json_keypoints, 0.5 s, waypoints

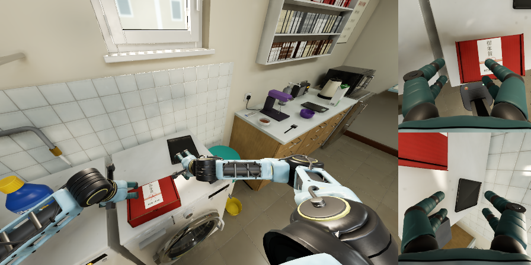R 520 -191 173, 76 6 -64, 64 4 77, 69, tips 18 -43 131, 19 43 131, -19 43 131, -19 -43 131. L 500 71 172, 38 -10 -92, -23 -97 1, 69, tips 18 43 131, 19 -42 131, -19 -43 131, -19 43 131. Base. Camera 129 -45 674, 68 -41 -61, -51 -86 0
{"right": {"points": [428.4, -197.9, 250.4, 491.4, -193.0, 139.0, 548.8, -189.7, 207.4], "thumb": [18.5, -42.7, 131.0], "index": [18.6, 42.9, 131.3], "middle": [-18.6, 42.8, 131.2], "ring": [-18.6, -42.6, 130.7]}, "left": {"points": [454.2, 82.6, 282.5, 489.9, 27.2, 172.7, 510.7, 114.0, 172.0], "thumb": [18.2, 43.1, 131.3], "index": [18.6, -42.4, 131.2], "middle": [-18.6, -42.7, 131.2], "ring": [-18.6, 42.7, 131.0]}, "base": [0.0, 0.0, 0.000]}

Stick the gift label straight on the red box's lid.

{"right": {"points": [428.3, -197.8, 250.7, 491.3, -192.8, 139.2, 548.7, -189.6, 207.8], "thumb": [18.5, -42.6, 130.8], "ring": [-18.6, -43.0, 130.7]}, "left": {"points": [457.8, 125.5, 300.9, 492.9, 67.7, 192.1, 518.6, 153.9, 191.8], "thumb": [18.3, 43.3, 131.3], "index": [18.6, -42.9, 131.2], "middle": [-18.6, -43.2, 131.2], "ring": [-18.6, 43.3, 131.0]}, "base": [0.1, -0.2, 0.000]}
